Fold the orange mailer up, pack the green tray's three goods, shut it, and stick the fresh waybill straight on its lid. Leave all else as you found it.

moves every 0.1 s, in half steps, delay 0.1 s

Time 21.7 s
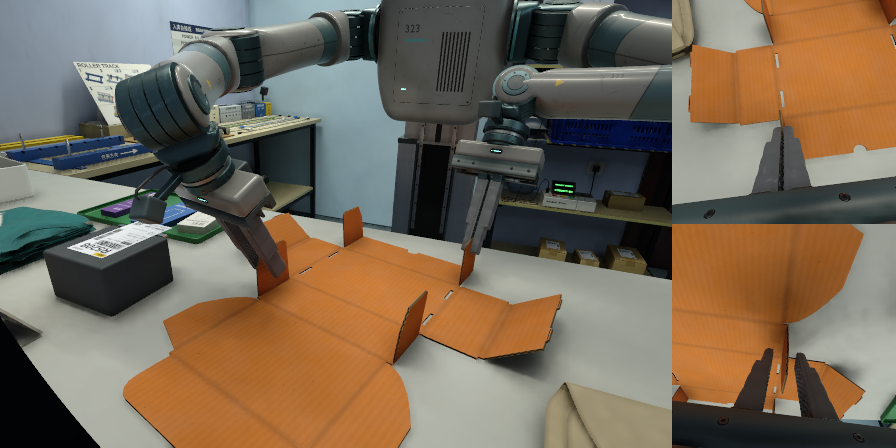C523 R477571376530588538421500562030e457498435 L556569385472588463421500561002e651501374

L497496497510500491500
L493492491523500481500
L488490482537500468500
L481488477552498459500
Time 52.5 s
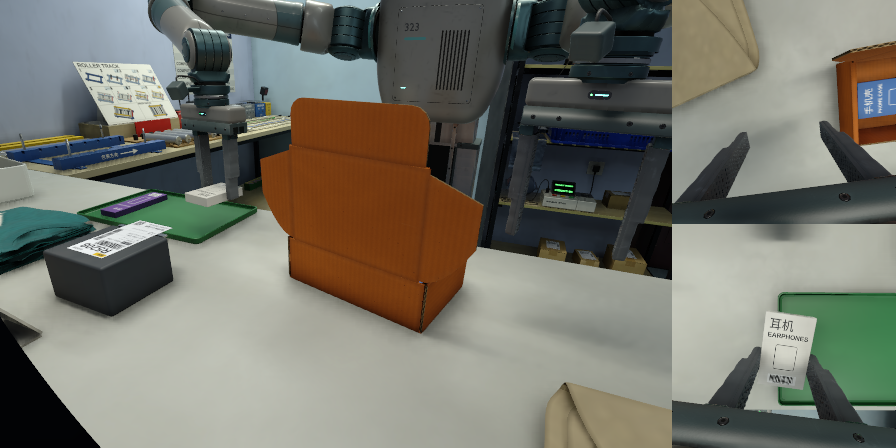C523 R448561435499600500422500562060e408464503 L567547347500600500421500561096e647464372

R595458455501584498500
R598460452499584497500e536470402
R604466448498584499500
R614474439498584499500
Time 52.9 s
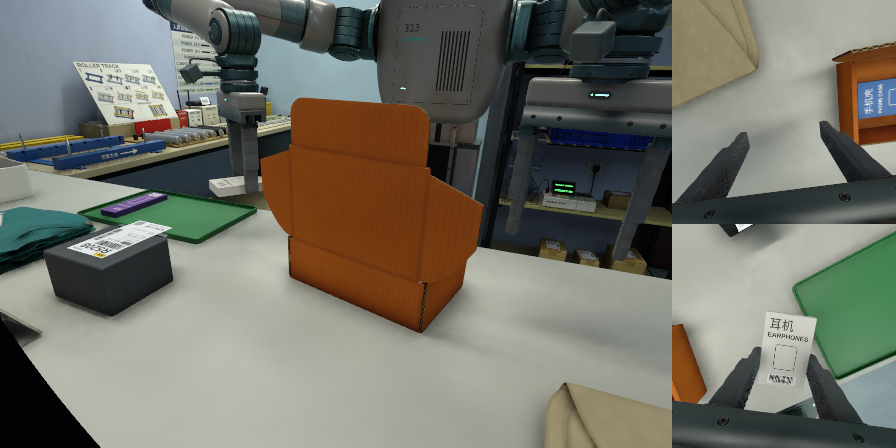C523 R463554427500600500459500591060e413459487 L566547347500600500421500561096e647464372

R623482432500584500500
R634490423501584498500e578482364
R641494420499584497500
R644498414498582499500
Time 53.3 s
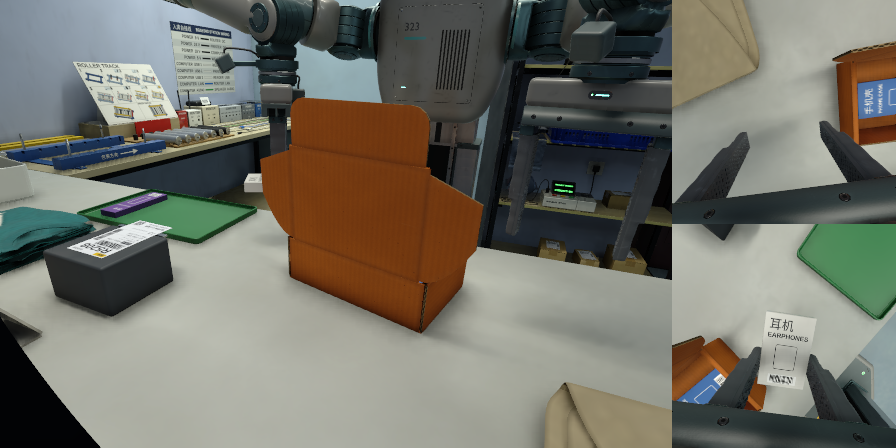C523 R483551415500600501505499600060e425456466 L567547347500600500421500561096e647464372

R641500409498576499500
R633504399498564499500e616506377
R626506390498552499500
R618510382498544499500
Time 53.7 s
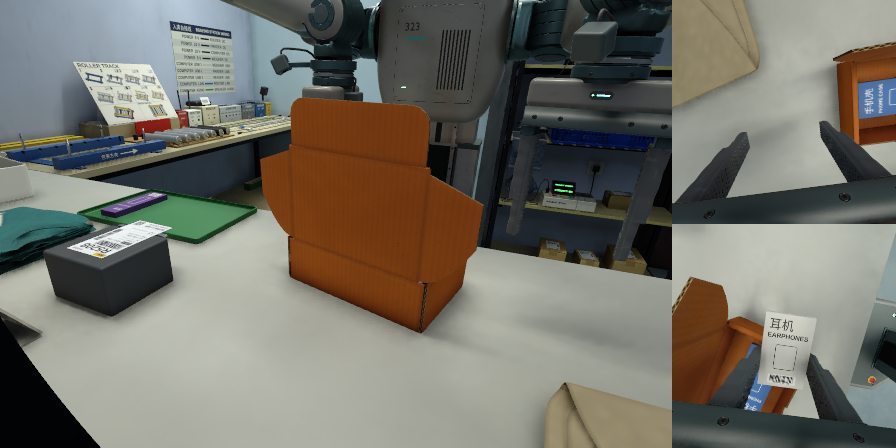C523 R503552402500600501542499591060e439456450 L567547347500600500421500561096e647464372

R608510385498536499500
R576508415496524498500
hold
hold
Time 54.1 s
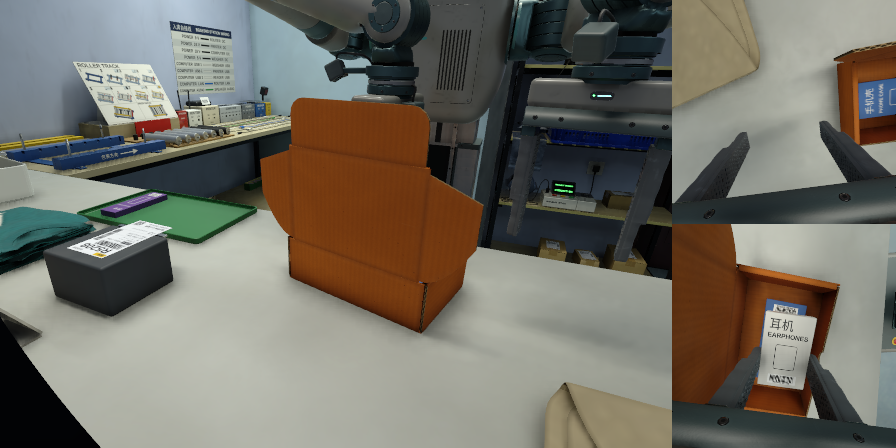C523 R522554383500600501561499579060e460459433 L567547347500600500421500561096e647464372

hold
hold
R499498502
hold
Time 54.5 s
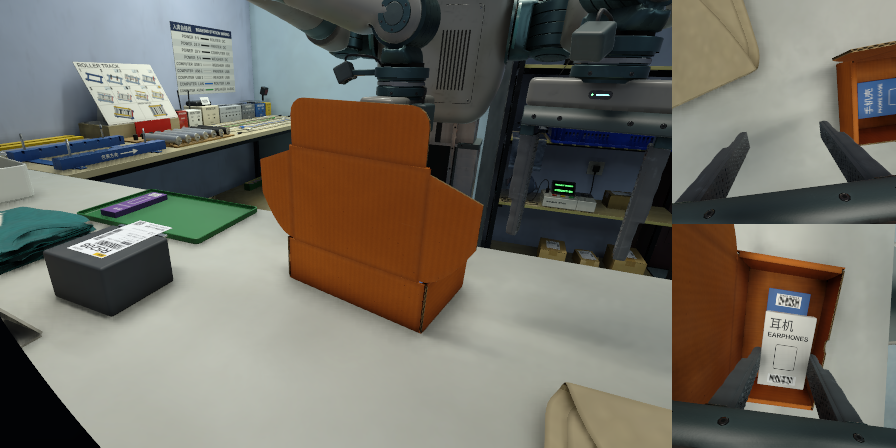C523 R522554382500600500562500579060e460460433 L567547347500600500421500561096e647464372

hold
hold
R497498503
hold
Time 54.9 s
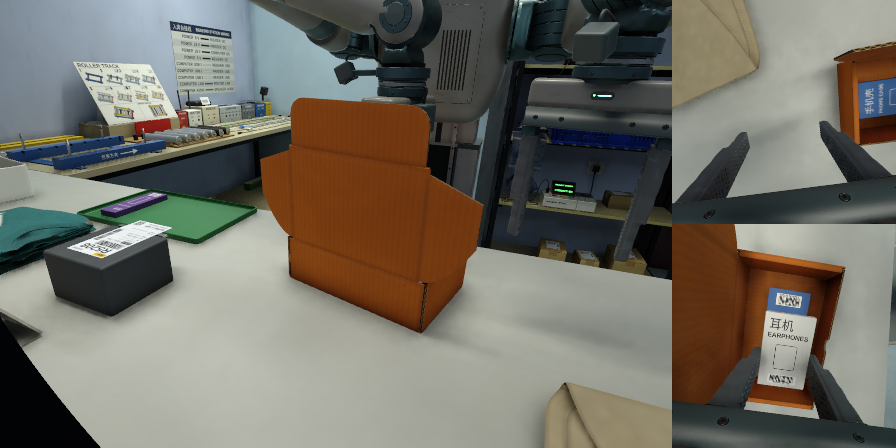C523 R523554381500600500562500579060e460459433 L567547347500600500421500561096e647464372

hold
hold
R498536504
R498572504
R498604504e514564482
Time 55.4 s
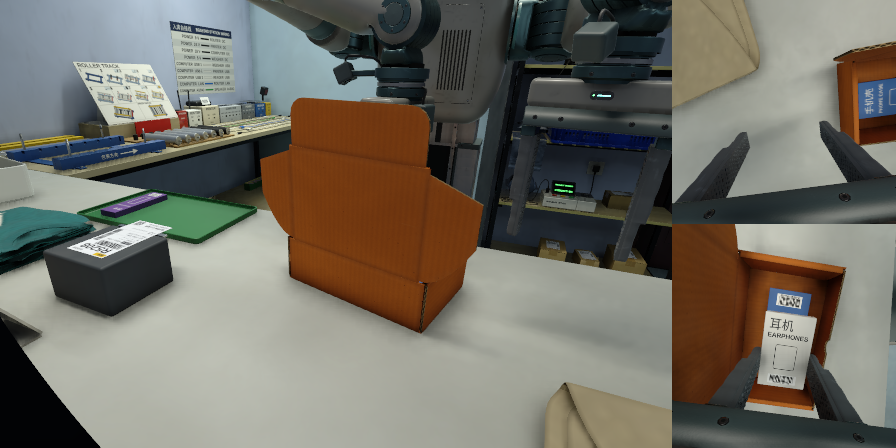C523 R522556381500600500562500579060e460463432 L567547347500600500421500561096e647464372

R499606502e516566483
R499588502
R499560502
R499532502
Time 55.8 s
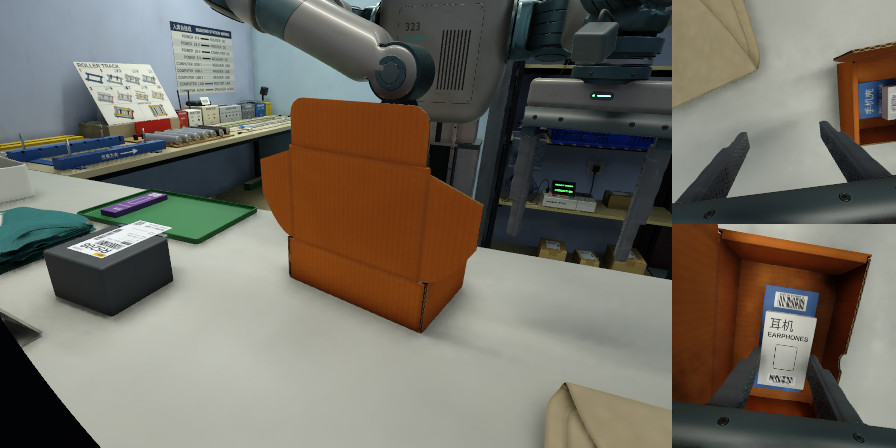C523 R522572381500600500562500579060e462470431 L567547347500600500421500561096e647464372

R500516504
hold
R499502502500500500510
hold
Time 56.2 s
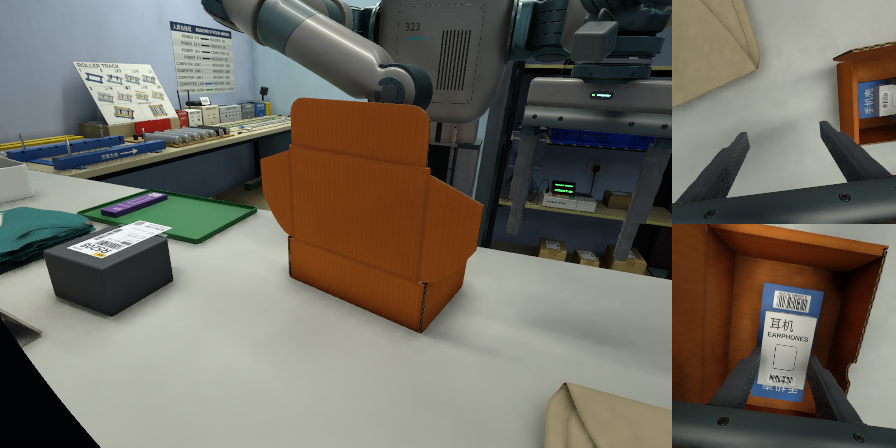C523 R522576381500600500562500579060e462473430 L567547347500600500421500561096e647464372

hold
hold
R498494504
R500478504
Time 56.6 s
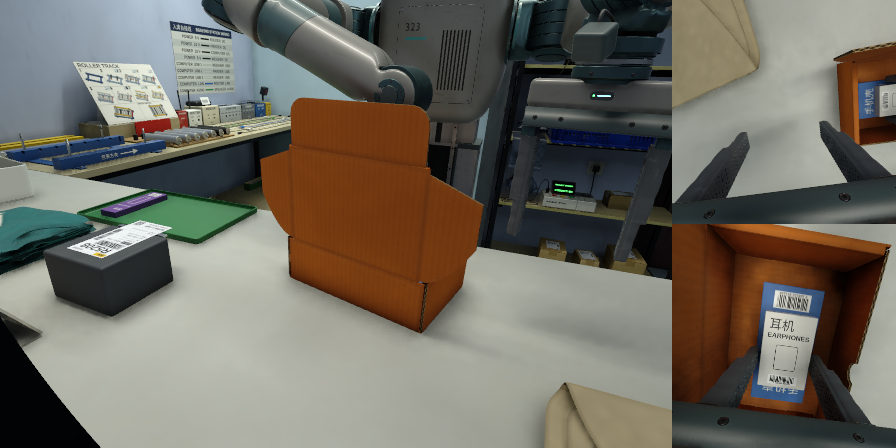C523 R522576381500600500562500579070e462473430 L567547347500600500421500561096e647464372

R498452504
R495410507499498502500
R487380516500494500500
R456386543500478500500
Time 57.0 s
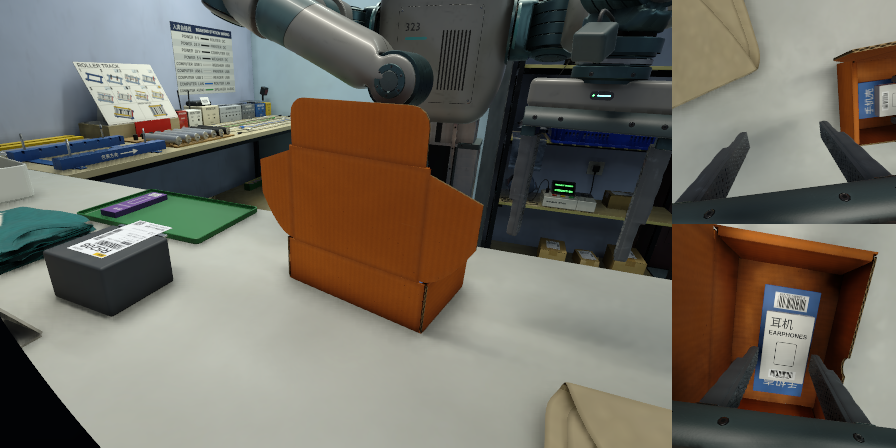C523 R522568382500600500561500579070e460466432 L567547347500600500421500561096e647464372

R424416574500460500500
R396452600500446500500e390462587
R384474612502440501500
R380486617502438501500
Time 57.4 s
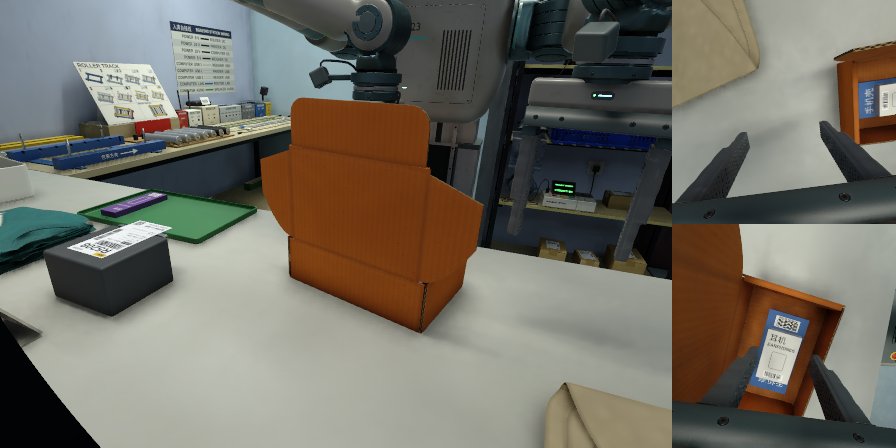C523 R510554393500600499543501590070e444457445 L567547347500600500421500561096e647464372

R377494618502436501500
R373498612502438501500e392504626
R368504605502440501500e399506634
R363510597502444501500e408514637
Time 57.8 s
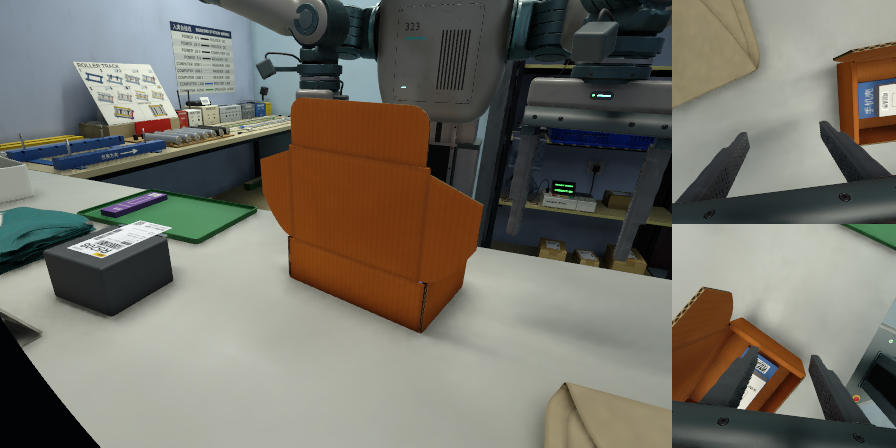C523 R493553409500600499513501599070e430457459 L567547347500600500421500561096e647464372

R357516588502448501500e418520641
R353518582502450501500e428524641
R352518580502452501500e438526643
R352518580501452503500e450524642
